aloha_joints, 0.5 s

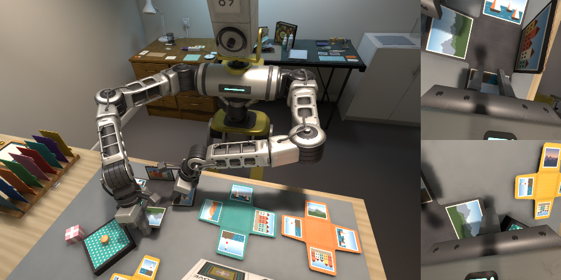R joints 95 38 -105 78 98 -62 -62, 576 -182 32, 23 21 -95, 95 16 26, 0. L joints 89 5 -99 86 88 -50 1, 427 -152 25, 8 -50 -86, -99 -17 0, 30. Torso joints 370. Base. Camera 771 114 634, -70 -24 -68, -26 96 -7
[1.547, 0.088, -1.733, 1.509, 1.543, -0.878, 0.025, 0.27, 1.659, 0.661, -1.825, 1.363, 1.707, -1.075, -1.084, 0.00, 0.370, 0.000, 0.000, 0.000]

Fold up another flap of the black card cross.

[1.543, 0.085, -1.738, 1.504, 1.541, -0.877, 0.024, 0.27, 1.735, 0.661, -1.824, 1.363, 1.806, -1.221, -1.092, 0.00, 0.370, 0.000, 0.000, 0.000]
